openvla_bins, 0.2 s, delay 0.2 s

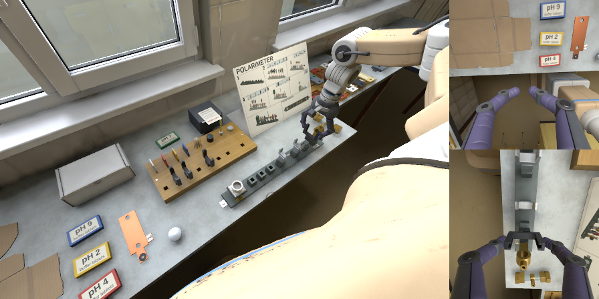R 330 -71 727, 0 63 78, -58 -64 51, 56, tips 0 -36 145, 0 36 146. L -418 293 279, 1 64 77, 82 -45 36, 14, tips 0 16 146, 0 -15 147. Base. Head -35 51. Camera 649, 0 -62 -78

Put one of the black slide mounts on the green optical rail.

128 132 133 128 128 128 82 128 128 128 128 128 128 128 128 128 128 128 128 29 128 128 128 128 128 128 128 128 128 128 128
